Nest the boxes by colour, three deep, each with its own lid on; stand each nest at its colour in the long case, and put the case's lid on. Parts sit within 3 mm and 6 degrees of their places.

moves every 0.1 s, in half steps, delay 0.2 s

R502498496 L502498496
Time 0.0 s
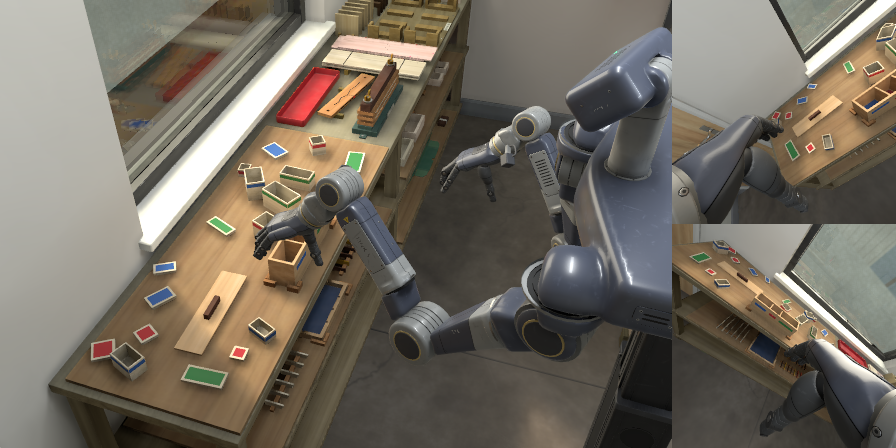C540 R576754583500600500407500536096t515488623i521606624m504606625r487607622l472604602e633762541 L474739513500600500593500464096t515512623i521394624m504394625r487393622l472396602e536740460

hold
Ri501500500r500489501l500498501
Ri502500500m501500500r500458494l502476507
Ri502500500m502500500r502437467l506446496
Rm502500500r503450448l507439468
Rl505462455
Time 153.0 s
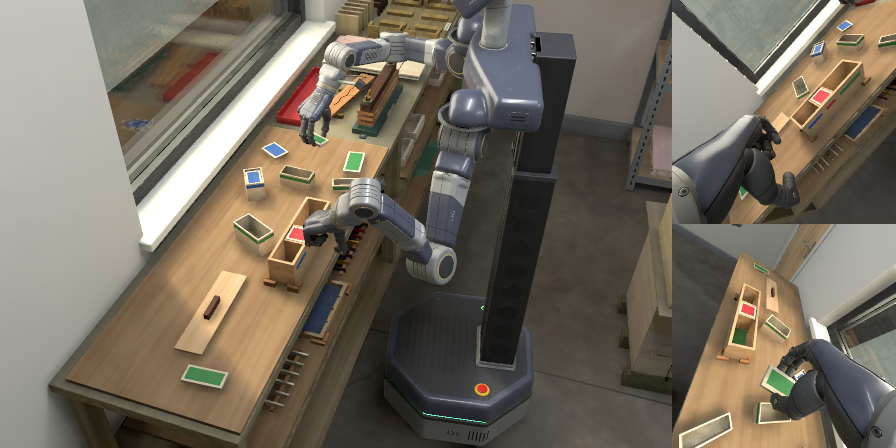C540 R482772671500600500432500427031t515523624i524570625m506570625r490543556l478542551e541742753 L491771553500600501583501444029t516484607i516423607m506456574r490460566l479461560e554780550

hold
hold
hold
R511498505500492500500
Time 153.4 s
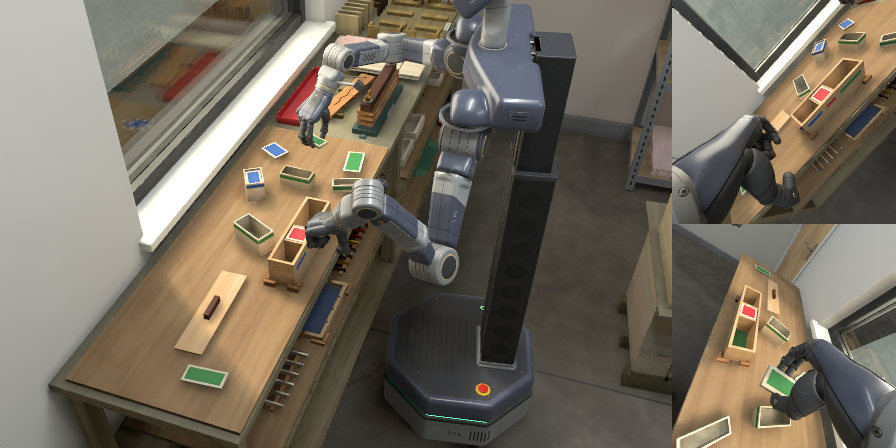C540 R482772670500600500432500427031t515523624i524570625m506570625r490543556l478542551e540742753 L492771552500600500583500444029t516484607i516423607m506456574r490460566l479461560e554780550

R520498510501484498500 Le505496494
R527500513502476496500 L504500502
R533500514504470497500
R537498516504466497500
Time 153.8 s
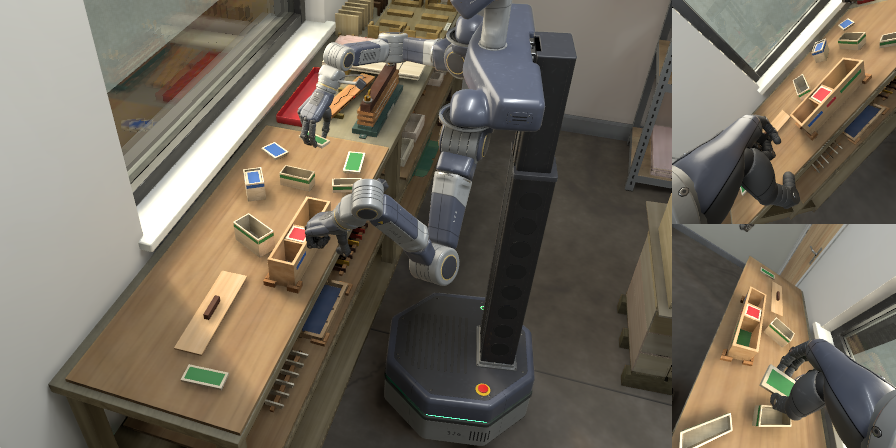C540 R484772671500600500436500423031t515523624i524570625m506570625r490543556l478542551e541742754 L492771552500600500583500444029t516484607i516423607m506456574r490460566l479461560e555780549

R540498518503464495500
R540500518504464496500
R540502518504464497500
R541510516504464497500e510502507
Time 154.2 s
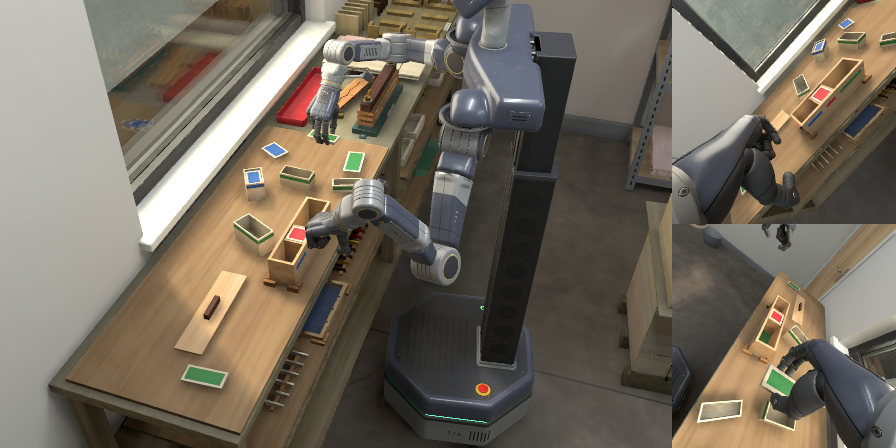C540 R492772674503600503458504409031t515523624i524570625m506570625r490543556l478542551e544743755 L492771552500600500583500444029t516484607i516423607m506456574r490460566l479461560e555780549

R541522516504466496500
R542548519506468496500
R542574519504472497500
R533592514503480499500e533546501
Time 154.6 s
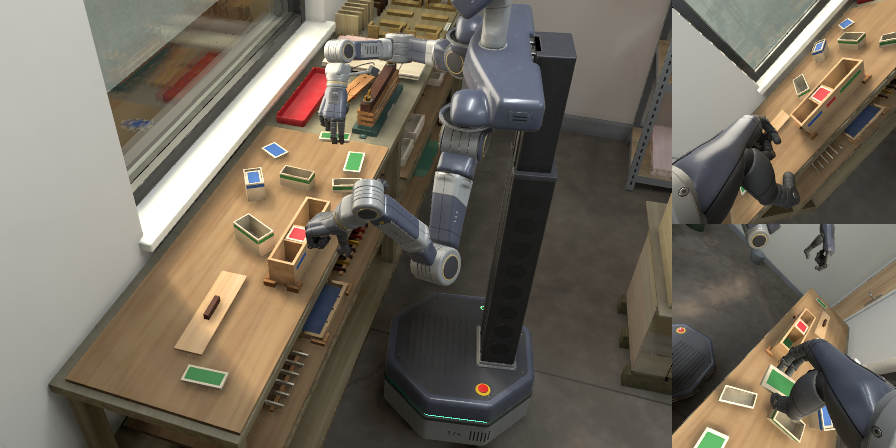C540 R500774678503600507484508402031t515523624i524570625m506570625r490543556l478542551e547745757 L492771552500600500583500444029t516484607i516423607m506456574r490460566l479461560e555780549

R521598511502488501500e530542497
R513596506500492500500e526542493
R508586502500496500500e521538490
R506568501t503521494i498489497m501489496
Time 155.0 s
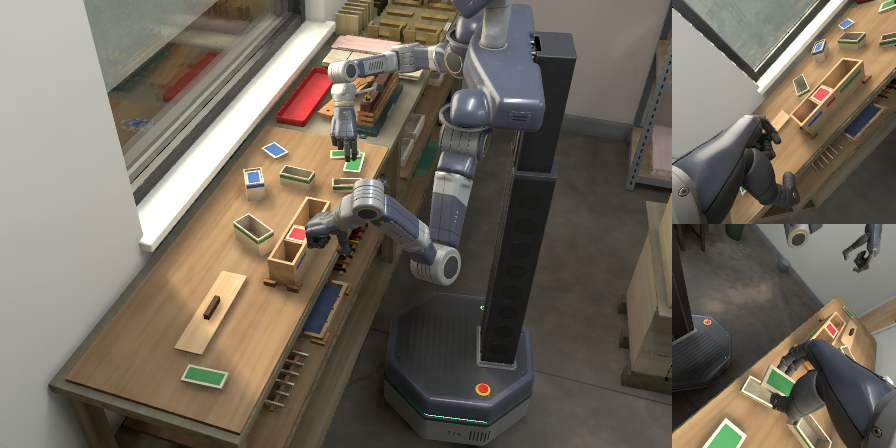C540 R507794682503599510501510401031t515523624i524570625m506570625r490543556l478542551e554754757 L492771552500600500583500444029t516484607i516423607m506456574r490460566l479461560e555780549

R504548502 L502498501
R502528501500500500500
R502514501
R502504501
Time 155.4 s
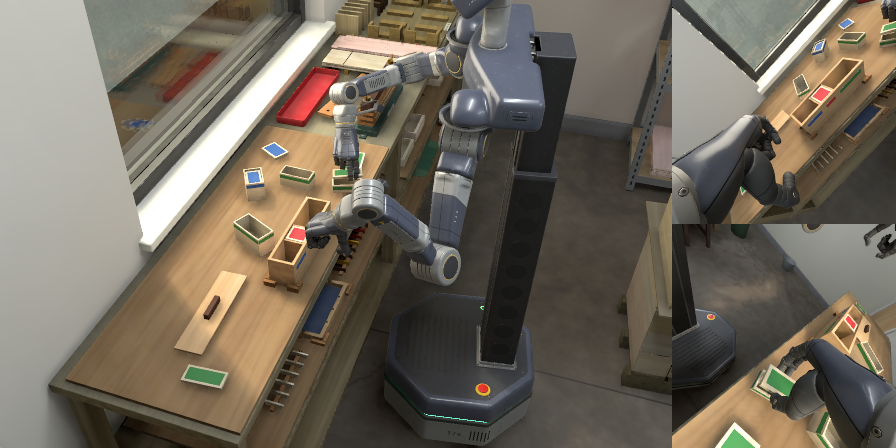C540 R508809682503599510503510401031t515523624i523570625m507569625r490543556l478542551e558761755 L492771552500600500583500444029t516484607i516423607m506456574r490460566l479461560e555780549

R502500501
R502500501
hold
hold
R502502501502498501500
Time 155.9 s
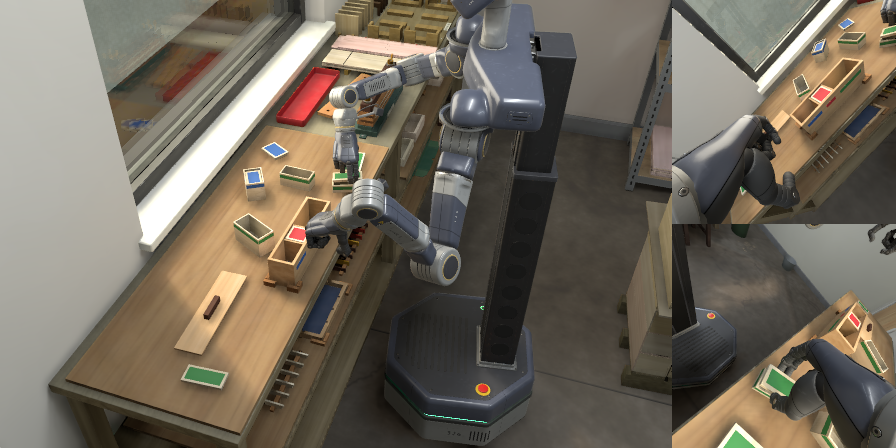C540 R508812682503599510503510401031t516523624i523570625m507569625r490543556l478542551e558762755 L492771552500600500583500444029t516484607i516423607m506456574r490460566l479461560e555780549

R500504500503496499500
R500506500t501521495m499490497
R500506500
R499506497
R498504495499500502500
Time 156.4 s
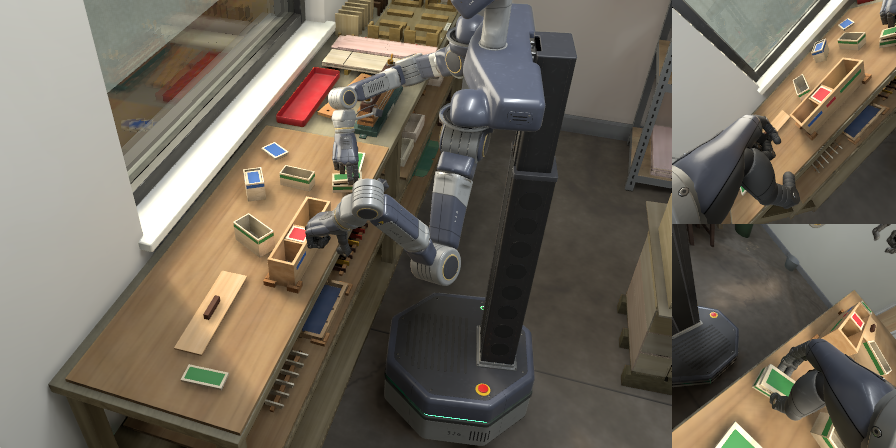C540 R508813682503599512504511401031t516523624i523569625m507569625r490543556l478542551e557762754 L492771552500600500583500444029t516484607i516423607m506456574r490460566l479461560e555780549

R500504500491500504500
R503508504486500506500
R505514507484500505500
R507518508487500504500
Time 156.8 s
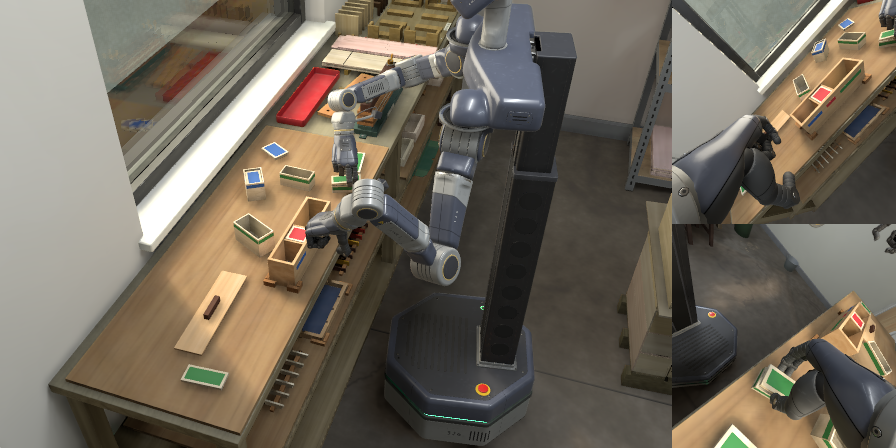C540 R507814681502600509504509400031t515523624i523569625m507569625r490543556l478542551e558764754 L492771552500600500583500444029t516484607i516423607m506456574r490460566l479461560e555780549

R504514504
hold
hold
R501482503500500500500 L502498501e505496494
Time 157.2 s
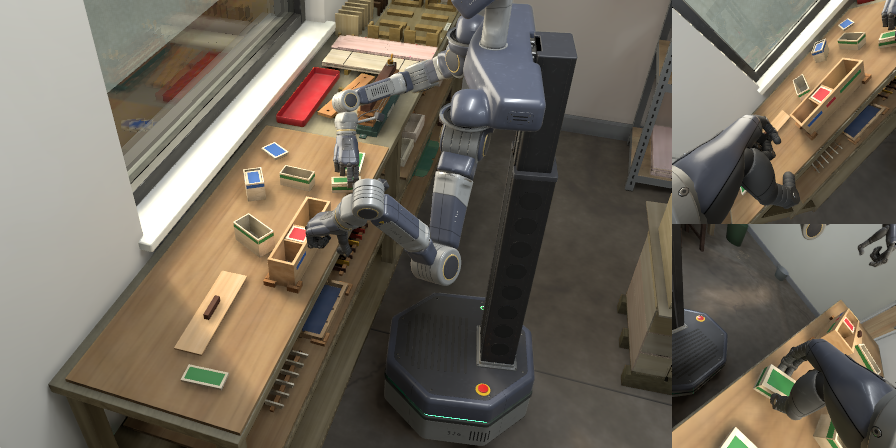C540 R507816682498600499504499400031t515523624i523569625m507569625r490543556l478542551e565768754 L492771552500600500583500444029t516484607i516423607m506456574r490460566l479461560e555780549

R496454503 L504498500e509496491
R481432502502504501500e470466512 Le505498494
R467424504503510499500e457456510
R443436507504516497500e446456500
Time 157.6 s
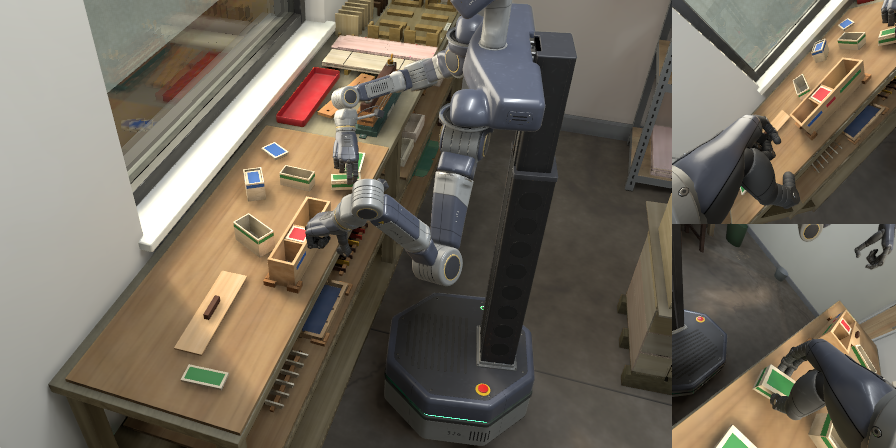C540 R507811682498600499504499400031t515523624i523569625m507569625r490543556l478542551e564766755 L492771552500600500583500444029t516484607i516423607m506456574r490460566l479461560e556780548

R420454511506524496500e441460488
R407474511507528495500e438464480
R404492512507530495500e439468474
R410502511506530496500
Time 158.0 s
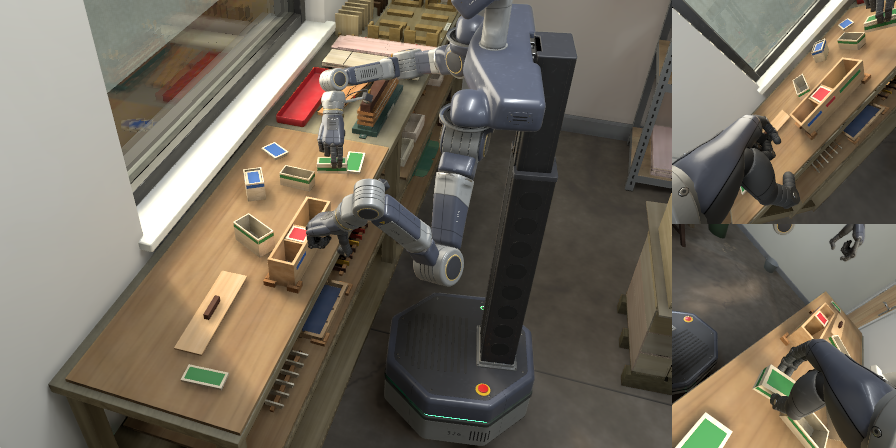C540 R494798683500600503491503400031t515523624i523569625m507569625r490543556l478542551e552757755 L492771552500600500583500444029t516484607i516423607m506456574r490460566l479461560e557779548

R419506511506526496500
R439514510505518498500
R462518508503512499500
R484516505
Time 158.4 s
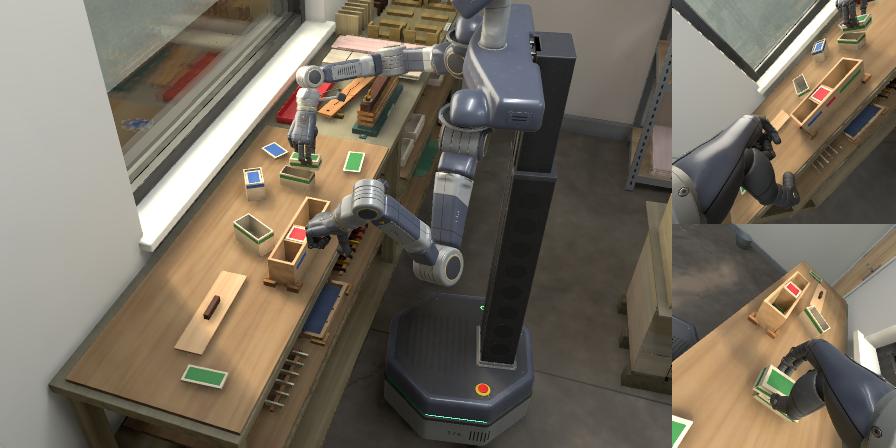C540 R474798686506600507471509405031t515523624i523569625m507569625r490543556l478542551e540751749 L492771552500600500583500444029t516484607i516423607m506456574r490460566l479461560e557779548

R497512501
R502506501i500491498
R504502502
hold
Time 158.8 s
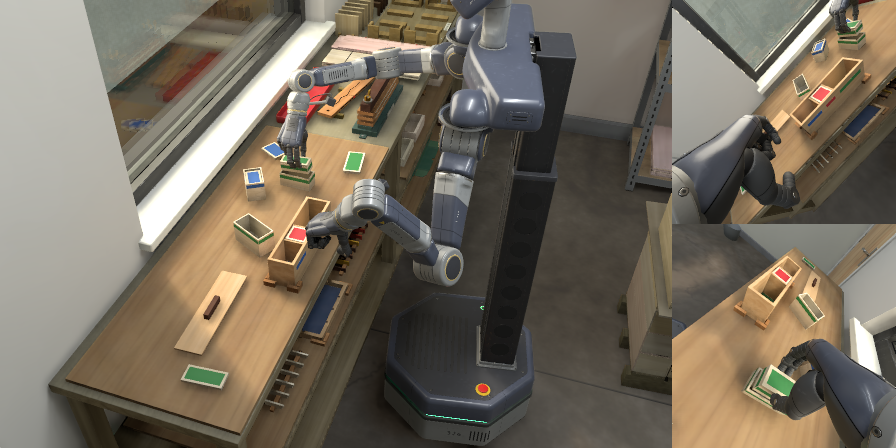C540 R468801687507599508466510407031t515523624i523569625m507569625r490543556l478542551e538752745 L492771552500600500583500444029t516484607i516423607m506456574r490460566l479461560e557779548

hold
hold
R503504499501504503500
R504508500
R504508500499502502500
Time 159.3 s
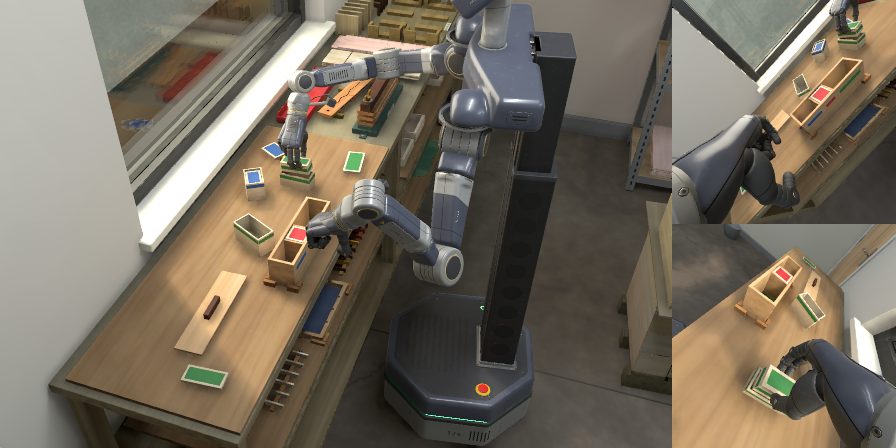C540 R468802687507599508466510407031t515523624i524569625m507569625r490543556l478542551e538752746 L492771552500600500583500444029t516484607i516423607m506456574r490460566l479461560e557779548

R502506501
R498504499t503522494
R496504498499500502500
R501506503494500508500e512508508
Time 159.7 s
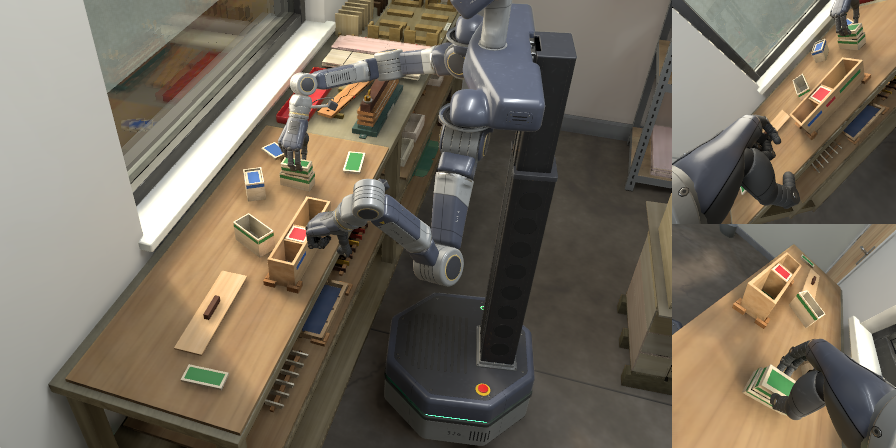C540 R468803686506600508464510407031t515523624i524569625m507569625r490543556l478542551e539753746 L492771552500600500583500444029t516484607i516423607m506456574r490460566l479461560e557779548

R508510506489500513500
R508506506491500509500
hold
hold
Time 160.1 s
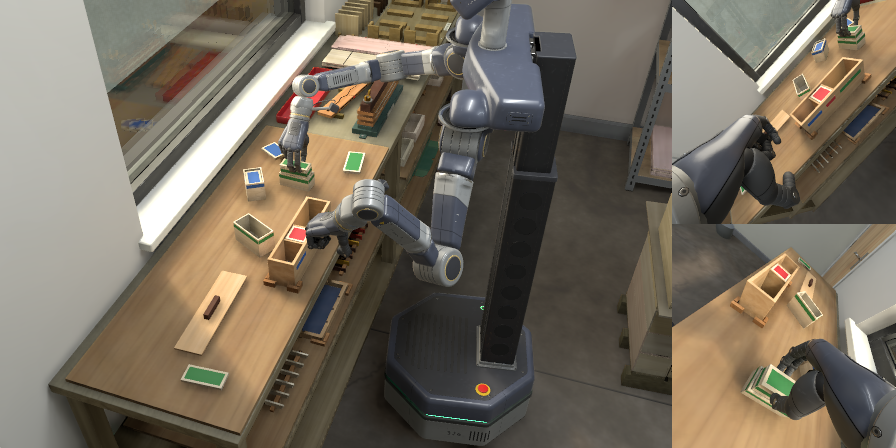C540 R468805686501600504463504407031t515523624i524569625m507569625r490543556l478542551e542755747 L492771552500600500583500444029t516484607i516423607m506456574r490460566l479461560e557780548

hold
hold
hold
R505508503499500502500
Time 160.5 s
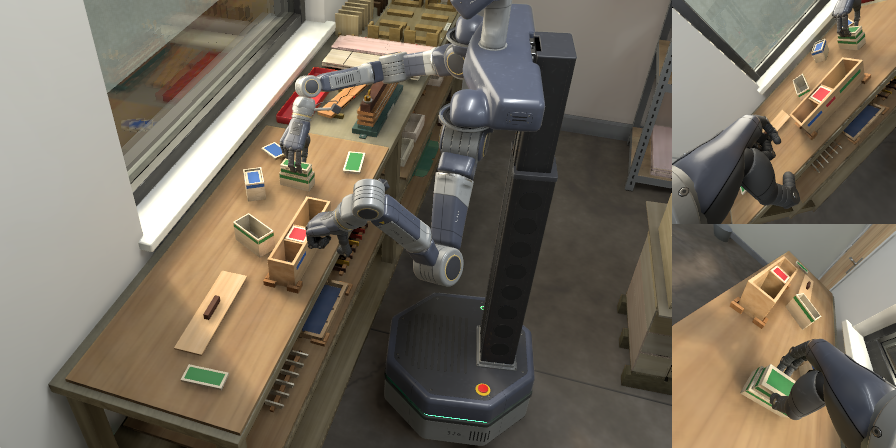C540 R468806687500600502463502407031t515523624i524569625m507569625r490543556l478542551e543756748 L492771552500600500583500444029t516484607i516423607m506456574r490460566l479461560e557780548

R507518504496500504500
R505520503
R504514502
R502508501
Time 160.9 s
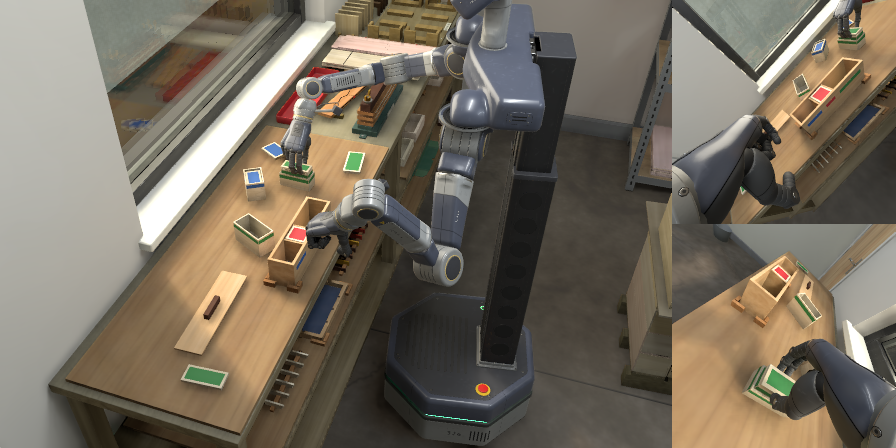C540 R469808687498600501463500407031t515523624i524569625m507569625r490543556l478542551e544758748 L492771552500600500583500444029t516484607i516423607m506456574r490460566l479461560e557780548

hold
hold
hold
Rt501511498i499495499m499495498
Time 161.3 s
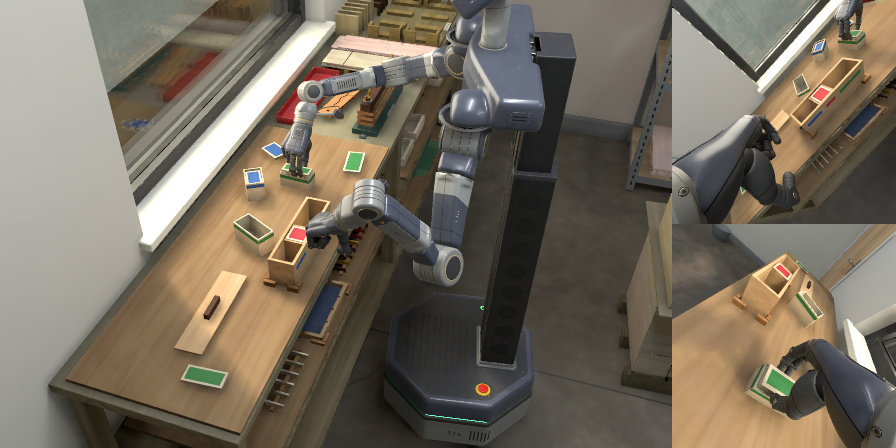C540 R469810687498600500463499407031t515523624i524569625m507569625r490543556l478542551e545760748 L492771552500600500583500444029t516484607i516423607m506456574r490460566l479461560e557780548

Rt499500500i500499500m500499500
Rt500499500i500501500m500501500
Rt500498500i500503500m500503500
Rt500497500i500504500m500504500
Rt500496500i500505500m500505500r500499502l500499502
Rt500497500i500503500r500499504l500499504
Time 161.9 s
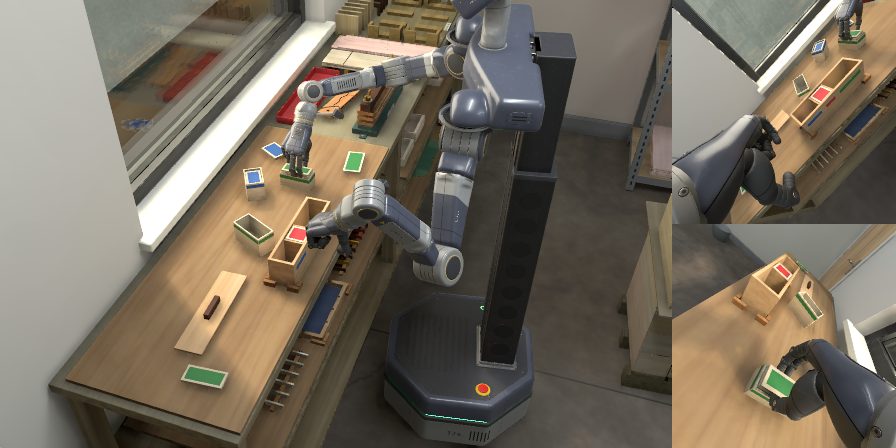C540 R469810687498600500463499407036t515520625i524571625m507571625r490543556l478542551e545760748 L492771552500600500583500444029t516484607i516423607m506456574r490460566l479461560e557780548

Rt500499500l500499503
Rr500499506l501498503
Rr500499505l501498503
Ri500501500r500499505l501499503
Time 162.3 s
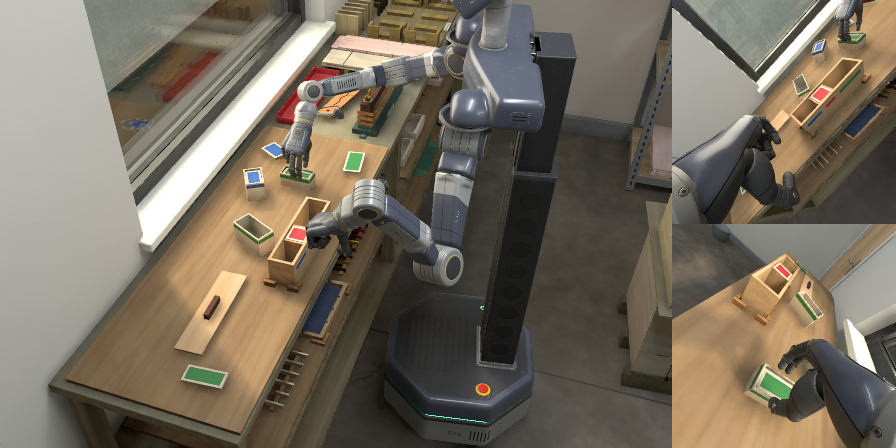C540 R469810687498600500463499407043t515517625i524575625m507576625r490542560l478540555e545760748 L492771552500600500583500444029t516484607i516423607m506456574r490460566l479461560e557780548

Rr500500502
Rr500500501l500500502
Rr500500501
hold
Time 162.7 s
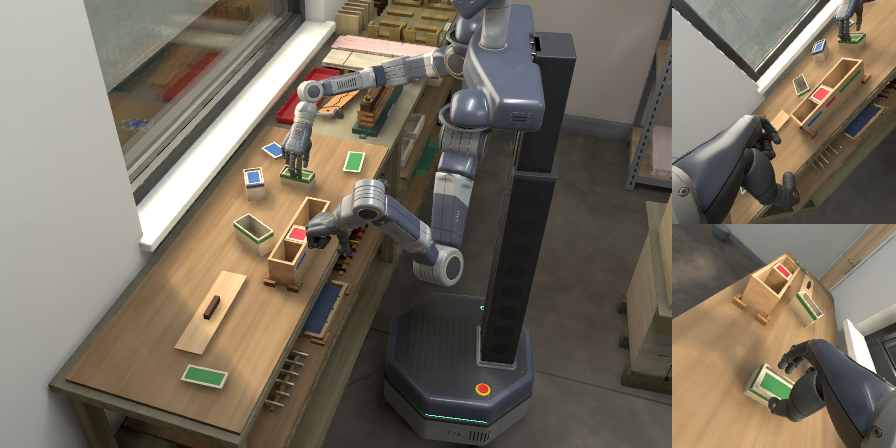C540 R469810687498600500463499407044t515517625i524576625m507576625r490540566l479539559e545760748 L492771552500600500583500444029t516484607i516423607m506456574r490460566l479461560e557780548

R500488504500502500500t500492500i500508500m499508500
R496472512500504500500t500484500i500516500m499517500 L501498503e505494494
R487462529500508500500t500484500i500516500m500516500 L499498502e506494492
R474464552500516500500
R463472573500522500500
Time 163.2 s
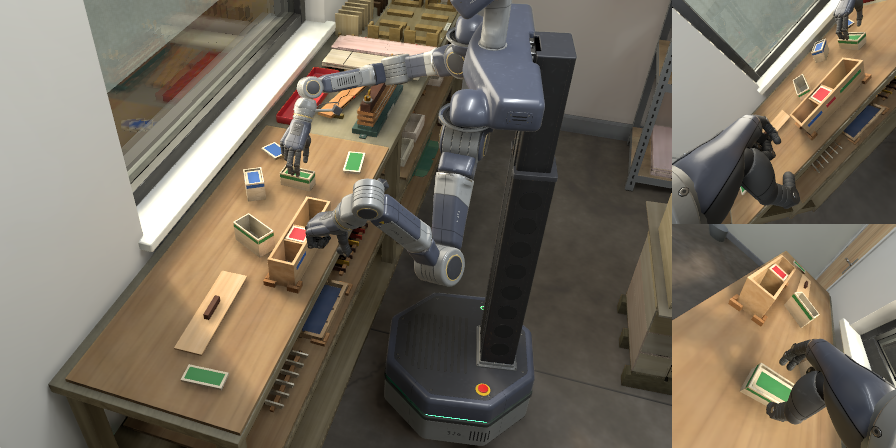C540 R468806689498600500461499408066t515507625i524588625m506588626r490540566l478538559e545758748 L492771552500600500583500444029t516484607i516423607m506456574r490460566l479461560e557779547

R458482584500526500500e498478513
R457490586501530498500
R457496586499530497500
R455504585500528500500
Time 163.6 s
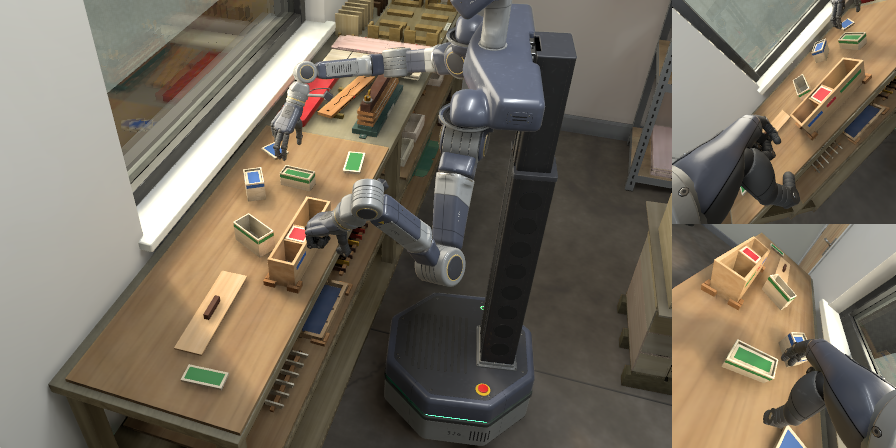C540 R459801705499600501445500416079t515500625i524594625m507594626r490540566l478538559e545754751 L492771552500600500583500444029t516484607i516423607m506456574r490460566l479461560e557779547

R456514583500528500500
R461526577500524500500
R468542564500518500500
R478548545502512501500e479500478
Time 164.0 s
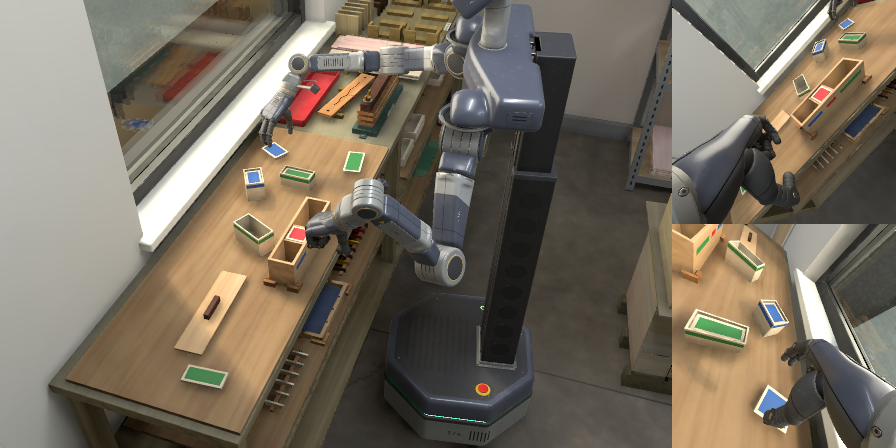C540 R449803724500600500428500430079t515500625i524594625m507594626r490540566l478538559e542752750 L492771552500600500583500444029t516484607i516423607m506456574r490460566l479461560e557779547

R491544522502506501500
R498530508
R502518501
R502508501
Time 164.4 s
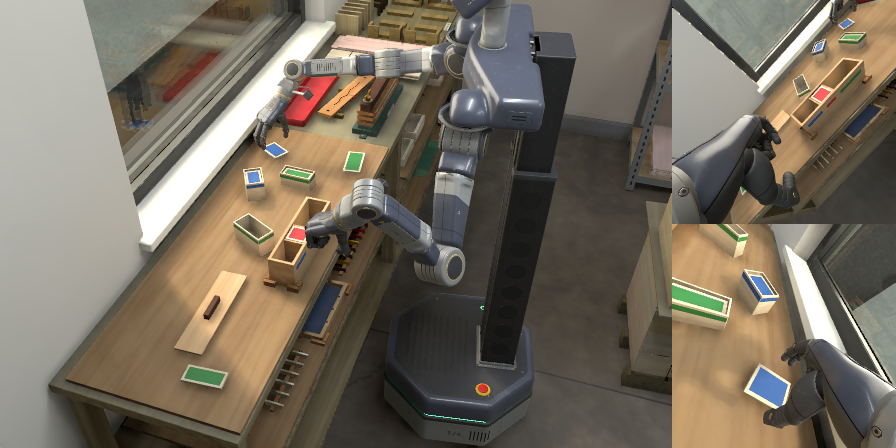C540 R444813732501600500423501436079t515500625i524594625m507594626r490540566l478538559e539752746 L492771552500600500583500444029t516484607i516423607m506456574r490460566l479461560e558779547

R503504499
hold
hold
hold
